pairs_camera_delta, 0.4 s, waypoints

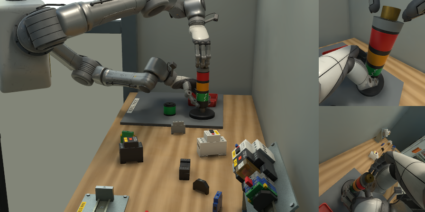R 171 -168 1837, 0 95 32, 10 32 -94, 35, tips 14 25 134, 25 77 136, 7 76 136, -11 77 131. L 171 -13 1888, 50 83 -24, -70 23 -67, 41, tips 14 -23 134, 25 -79 135, 7 -81 135, -11 -74 131. Base. Camera 656, -1 -95 -32

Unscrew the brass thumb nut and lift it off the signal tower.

R: position x=+2 y=+1 z=+1 rotation rx=-0.2 ry=-0.6 rz=-0.4 grip=-14 thumb thumb_x=+1 thumb_y=+5 thumb_z=+0 index index_x=+0 index_y=-9 index_z=+0 middle middle_x=+0 middle_y=-8 middle_z=+0 ring ring_x=+0 ring_y=-7 ring_z=+0 | L: position x=+0 y=+6 z=+3 rotation rx=+0.1 ry=-0.3 rz=+0.3 grip=-15 thumb thumb_x=+9 thumb_y=-39 thumb_z=-14 index index_x=-2 index_y=+27 index_z=-8 middle middle_x=+0 middle_y=+15 middle_z=-4 ring ring_x=+0 ring_y=+0 ring_z=+0 | base forward=+0 left=+0 turn_left=+0.0
